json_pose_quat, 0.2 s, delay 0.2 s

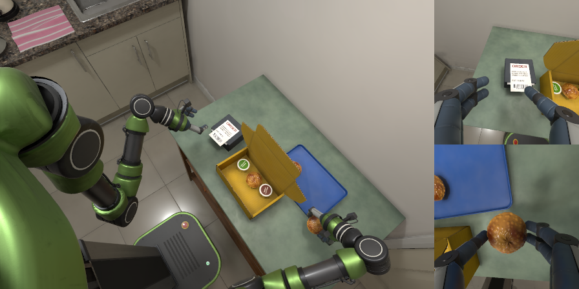R 575 -240 962, 6 16 -98, -5 -98 -17, 58, tips 0 -38 145, 12 38 147, -12 37 147. L 430 313 1065, 70 5 -71, 8 -100 0, 59, tips 0 39 145, 12 -37 147, -12 -38 147. Base. Camera 223 -109 1830, 25 35 -90, 83 -56 1
{"right": {"position": [0.575, -0.240, 0.962], "rotation": [0.082, -0.996, 0.028, -0.030], "gripper": 0.058, "thumb": [0.000, -0.038, 0.145], "index": [0.012, 0.038, 0.147], "middle": [-0.012, 0.037, 0.147]}, "left": {"position": [0.430, 0.313, 1.065], "rotation": [0.015, -0.923, -0.035, -0.382], "gripper": 0.059, "thumb": [0.000, 0.039, 0.145], "index": [0.012, -0.037, 0.147], "middle": [-0.012, -0.038, 0.147]}, "base": [0.000, 0.000, 0.000]}

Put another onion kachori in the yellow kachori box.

{"right": {"position": [0.495, -0.180, 0.989], "rotation": [0.061, -0.994, 0.061, -0.067], "gripper": 0.044, "thumb": [0.000, -0.035, 0.145], "index": [0.012, 0.035, 0.147], "middle": [-0.012, 0.035, 0.147]}, "left": {"position": [0.429, 0.313, 1.066], "thumb": [0.000, 0.038, 0.145], "index": [0.012, -0.037, 0.146], "middle": [-0.012, -0.037, 0.147]}}
